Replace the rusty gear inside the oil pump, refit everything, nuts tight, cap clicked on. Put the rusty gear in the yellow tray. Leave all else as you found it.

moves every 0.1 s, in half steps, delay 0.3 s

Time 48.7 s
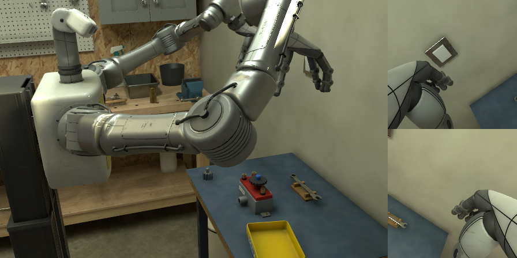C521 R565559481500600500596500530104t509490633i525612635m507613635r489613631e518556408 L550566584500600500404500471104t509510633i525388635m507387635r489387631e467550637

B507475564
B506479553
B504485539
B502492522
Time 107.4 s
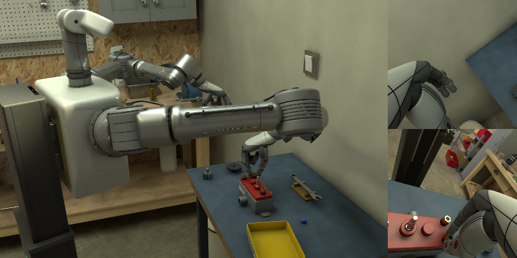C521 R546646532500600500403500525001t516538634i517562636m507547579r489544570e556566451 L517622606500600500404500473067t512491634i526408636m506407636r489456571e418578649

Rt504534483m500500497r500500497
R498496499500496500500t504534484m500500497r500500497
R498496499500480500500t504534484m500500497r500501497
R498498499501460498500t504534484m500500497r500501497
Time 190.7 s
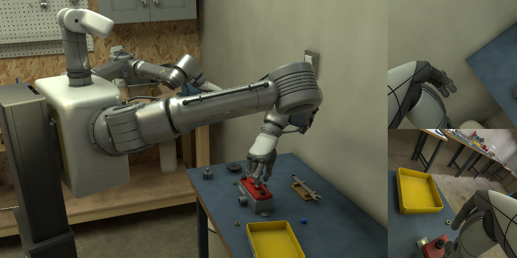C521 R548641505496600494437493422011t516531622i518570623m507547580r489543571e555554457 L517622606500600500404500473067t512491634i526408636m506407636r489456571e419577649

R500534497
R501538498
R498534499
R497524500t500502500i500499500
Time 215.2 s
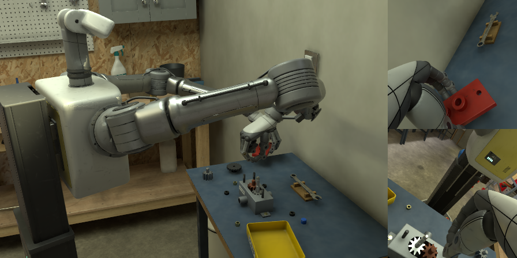C521 R544631521495600498404495473000t519545622i520556623m507547576r489543568e554551456 L564653592500600500408500539051t513484634i526417635m507417635r489454560e457591629

R497548503t498487501i498513501m500500502 Lt501481497
R499548502m500500502 Lt501481497
R499538502t499497500 Lt501481497
R496520502 Lt501481497
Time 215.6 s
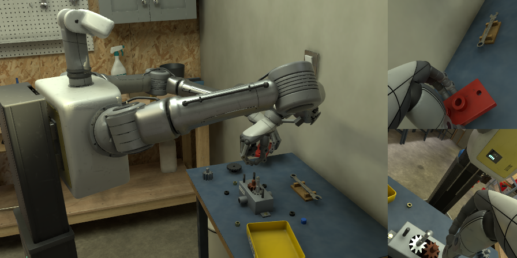C521 R544636522495600498404495473002t518537622i519564623m507547578r489543570e555555458 L564653592500600500408500539051t513484634i526417635m507417635r489454560e457591629

R496506502 Lt501481497
Lt501481497
Lt501481497
Lt501481497
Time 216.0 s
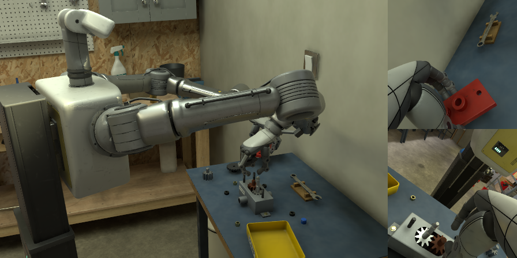C521 R544643522495600498404495473011t517532622i518570624m507547580r489543571e556558459 L564653592500600500408500539051t513484634i526417635m507417635r489454560e457591629

Lt501481497
Lt501481497
Lt501481497
Lt502481497
R496506499 Lt502481497
R497514497 Lt502481497
R497524497 Lt502481497
R496530499 Lt502481497
R496528499 Lt502481497
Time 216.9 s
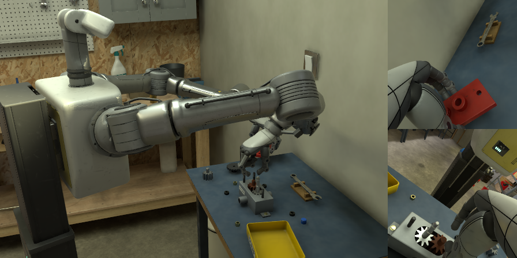C521 R544644522495600498404495473011t517532622i518570624m507547580r489543571e556559459 L564653592500600500408500539051t513484634i526417635m507417635r489454560e457591629

R497520500503500500500 Lt502481497
R497512500t501504500i501497500 Lt502481497
Rt501505500i501496500 Lt502481497
Lt502481497
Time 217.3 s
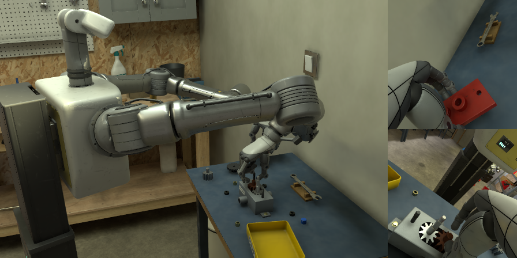C521 R544650522495600498404495473011t517532622i518570624m507547580r489543571e556562460 L564653592500600500408500539051t513484634i526417635m507417635r489454560e457591629

Rt501505500i500496500 Lt502481497
Rt501504500i500496500 Lt502481497
Rt500501500i500496500 Lt502481497
Rt500499500i501496500 Lt502481497
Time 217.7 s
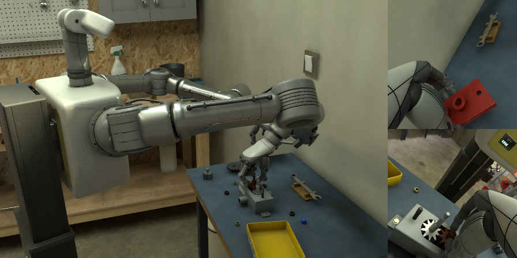C521 R544652522495600499404495473005t517536622i519567624m507547580r489543571e556563460 L564653592500600500408500539051t513484634i526417635m507417635r489454560e457591629

Rt501504499i501497498 Lt502481497
Rt501511497i501492496m500500497r500500497 Lt502481497
Rt502516494i502488493 Lt502481497
Rt501515494i502487493m500500496r500500497 Lt502481497
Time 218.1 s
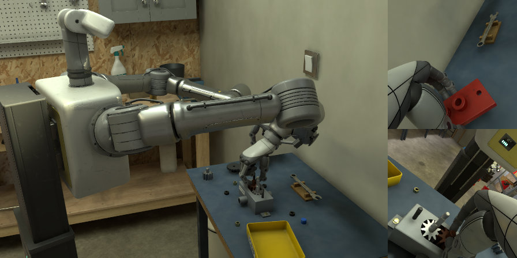C521 R544651522495600499404495472002t517537622i519563624m507547580r489543571e556563460 L564653592500600500408500539051t513484634i526417635m507417635r489454560e457591629

R496494499t502515494i503486493m500500497r500500497 Lt502481497
R496490499t501515494m500500497r500500497 Lt502481497
R496484499t501515494m500500497r500500497 Lt502481497i498509499
R497480497t501515494m500500497r500501497 Lt502481497
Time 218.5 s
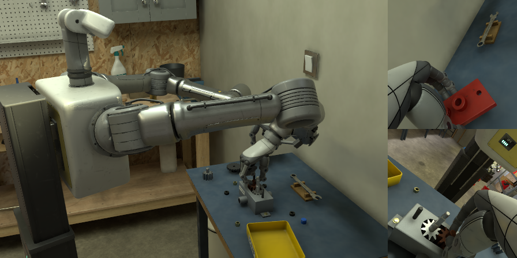C521 R544652522495600499404495473000t518540622i519562623m507547576r489543568e556563460 L564653592500600500408500539051t513484634i526417635m507417635r489454560e457591629

R497476497t502515494m500500497r500501497 Lt502482497
R496476499t502515494m500500497r500501497 Lt502482497
R497470500 Lt502482497
R497470500t502515494m500501497r500501498 Lt502482497
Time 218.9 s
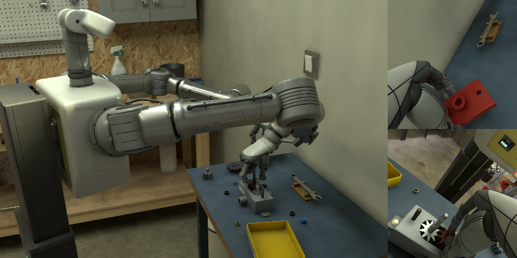C521 R544650522495600499404495472000t518540622i521562624m507547572r489544564e556562459 L564653592500600500408500539051t513484634i526417636m507417635r489454560e457591629

R497472500e498486509 Lt502482497
R496478499 Lt502482497
R497484500t502514494r499501499 Lt502482497
Lt502482497
